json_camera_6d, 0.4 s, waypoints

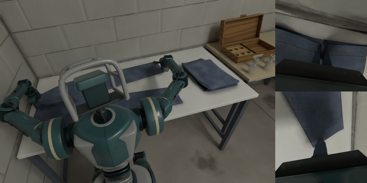R 203 -193 1441, -9 21 97, -23 -96 18, 0. L -710 108 1224, 8 74 67, -24 -64 73, 8. Base. Camera 1673, -7 -74 -67
{"right": {"position": [0.203, -0.193, 1.441], "rotation": [-0.968, 0.208, -0.137, -0.231, -0.956, 0.183], "gripper": 0.000}, "left": {"position": [-0.710, 0.108, 1.224], "rotation": [-0.967, 0.220, -0.125, -0.240, -0.639, 0.731], "gripper": 0.008}, "base": [0.000, 0.000, 0.000]}

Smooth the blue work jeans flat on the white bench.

{"right": {"position": [0.195, -0.192, 1.443], "rotation": [-0.968, 0.208, -0.137, -0.231, -0.955, 0.183], "gripper": 0.000}, "left": {"position": [-0.711, 0.111, 1.226], "rotation": [-0.967, 0.220, -0.129, -0.242, -0.638, 0.731], "gripper": 0.006}, "base": [0.000, 0.000, 0.000]}
